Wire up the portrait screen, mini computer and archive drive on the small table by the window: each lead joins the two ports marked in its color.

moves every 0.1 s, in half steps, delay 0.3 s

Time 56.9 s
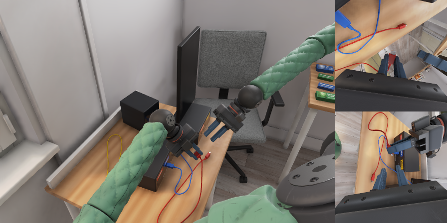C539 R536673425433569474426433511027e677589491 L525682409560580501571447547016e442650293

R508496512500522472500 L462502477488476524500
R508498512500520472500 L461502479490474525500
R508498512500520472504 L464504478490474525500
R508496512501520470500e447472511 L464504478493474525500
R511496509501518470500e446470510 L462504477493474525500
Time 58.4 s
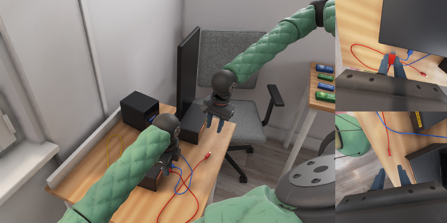C539 R543672435496600499420497559035e647575496 L496686394501600500537499593016e434639284

hold
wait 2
R503498500
R503498503 L503496500
hold
R503498500
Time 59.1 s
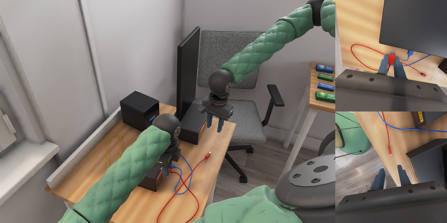C539 R543672436500600500421500561035e645575496 L496686394500600501536499593016e434639284

hold
hold
L501504498
L501512498
L503522497
L503530497
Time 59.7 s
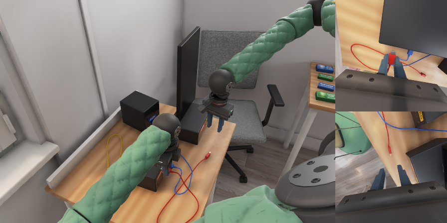C539 R543672436500600500421500562035e645575496 L496686394500600501536499593016e434639284

L501536498
L501534498498502499500
L503532500
L503528500
L501522498
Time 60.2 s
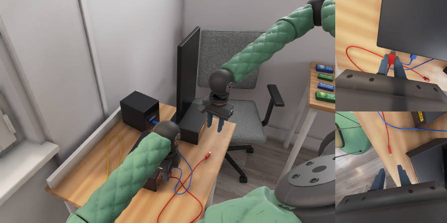C539 R543672436500600500421500561035e645575496 L496694394501600500537500593016e436641283

L501514498
L500504500
L497498500
L494496501
L493496502
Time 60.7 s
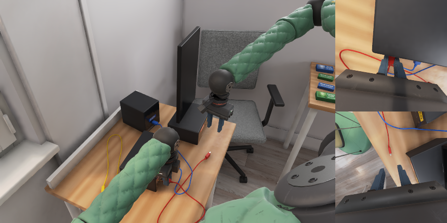C539 R543672436500600500421500561035e645575496 L496701394501600500537500593016e437643282

L492498504502500501500
L489498504
L486496504500500503500
L484498507
L484498507
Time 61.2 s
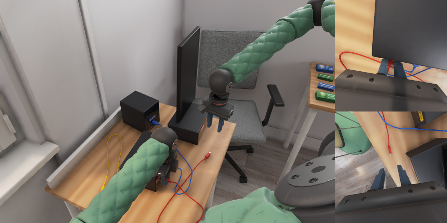C539 R543672436500600500421500561035e645575496 L494701394501600500537499593016e437643282

L481498508
hold
hold
hold
L496498502
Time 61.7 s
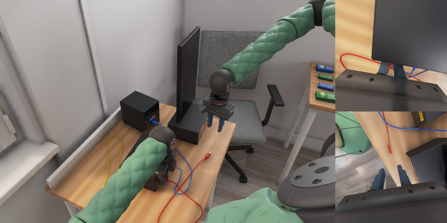C539 R543672436500600500421500561035e645575496 L493701395501600499537500593016e437642282

L500498500500500500511
L503498500
hold
hold
R505500497 L503494497
R507524495 L503488497
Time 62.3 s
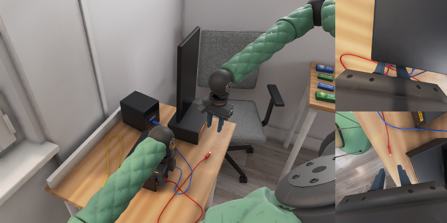C539 R543672436500600500421500561035e645575496 L493701395502600499537500593027e437642282

R507550495e486526499 L504480498
R503570500 L503468500
R502582501 L503454500
R498580499 L504440498
R497570497 L504436498
